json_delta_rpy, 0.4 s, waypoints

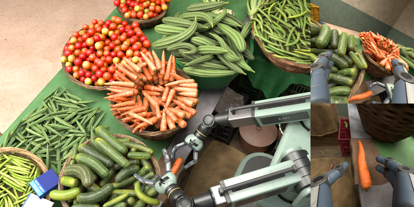R 522 177 82, 24 78 -58, 97 -15 20, 61, tips 0 -40 146, 12 38 147, -12 38 147. L 559 366 361, 85 -45 -27, -36 -87 34, 126, tips 0 75 145, 12 -74 147, -12 -74 147. Camera 189 888 1728, 30 -48 -83, -87 -49 -4

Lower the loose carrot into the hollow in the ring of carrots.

{"right": {"position": {"x": 9.1, "y": 11.8, "z": -9.6}, "rotation": {"roll": -0.2, "pitch": -1.3, "yaw": -0.8}, "thumb": {"thumb_x": 0.0, "thumb_y": 0.0, "thumb_z": 0.1}, "index": {"index_x": 0.0, "index_y": 0.3, "index_z": 0.0}, "middle": {"middle_x": 0.0, "middle_y": 0.3, "middle_z": 0.0}}, "left": {"position": {"x": -0.1, "y": -0.2, "z": 0.1}}}
